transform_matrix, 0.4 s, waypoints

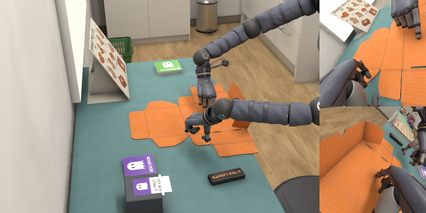R 565 -67 13, 1 0 -100, -7 100 0, 72, tips 15 -12 122, 15 105 124, 6 44 74, -10 40 66, -22 39 60. L 656 166 38, 9 -11 -99, -61 78 -14, 25, tips 16 -19 107, 16 -75 108, 7 -43 74, -10 -40 67, -22 -39 60. Base. Camera 875 1506 952, -5 -87 -50, -100 8 -4
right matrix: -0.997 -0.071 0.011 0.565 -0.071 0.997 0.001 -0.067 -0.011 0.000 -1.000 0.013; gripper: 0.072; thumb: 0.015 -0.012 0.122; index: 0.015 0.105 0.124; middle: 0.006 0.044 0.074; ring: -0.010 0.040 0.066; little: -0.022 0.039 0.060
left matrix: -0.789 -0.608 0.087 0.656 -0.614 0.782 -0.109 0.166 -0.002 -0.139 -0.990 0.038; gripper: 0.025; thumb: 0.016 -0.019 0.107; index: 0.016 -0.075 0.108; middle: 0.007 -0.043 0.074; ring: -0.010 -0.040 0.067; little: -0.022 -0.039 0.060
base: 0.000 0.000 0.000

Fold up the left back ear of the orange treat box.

right matrix: -0.998 -0.065 -0.001 0.564 -0.065 0.998 -0.008 -0.073 0.001 -0.008 -1.000 -0.005; gripper: 0.056; thumb: 0.018 -0.009 0.123; index: 0.016 0.091 0.127; middle: 0.006 0.043 0.075; little: -0.021 0.039 0.060
left matrix: -0.789 -0.609 0.082 0.655 -0.614 0.782 -0.107 0.160 0.002 -0.135 -0.991 -0.005; thumb: 0.016 -0.019 0.106; middle: 0.006 -0.043 0.075; little: -0.021 -0.040 0.060
